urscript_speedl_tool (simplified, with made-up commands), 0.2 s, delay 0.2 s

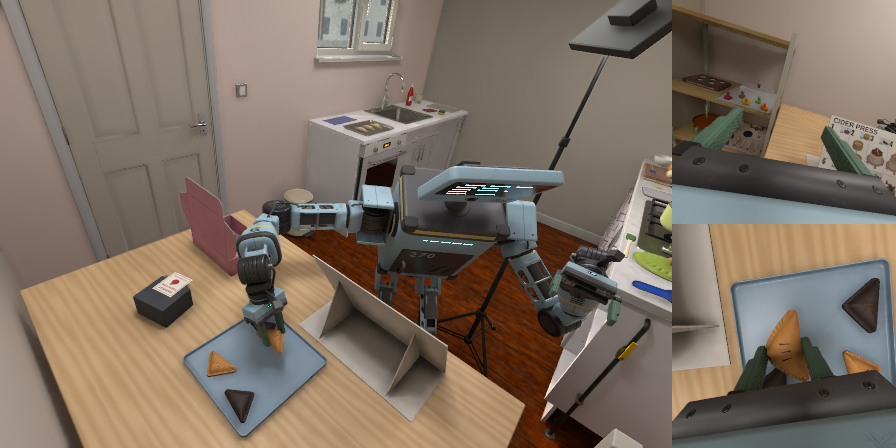R -96 762 599, 26 94 -20, -60 -1 -80, 47. L 627 515 544, -61 7 -79, -79 -4 61, 110. Base. Camera 850, 5 54 84, 100 -10 0

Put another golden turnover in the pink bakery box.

right: speedl(in_tool([-0.142, -0.188, -0.079, -0.02, -0.01, 0.05]), a=5)
right: rq_move(147)
left: speedl(in_tool([0.000, 0.000, 0.000, 0.00, 0.00, 0.00]), a=5)
left: rq_move(0)
set_base([0.000, 0.000, 0.00])
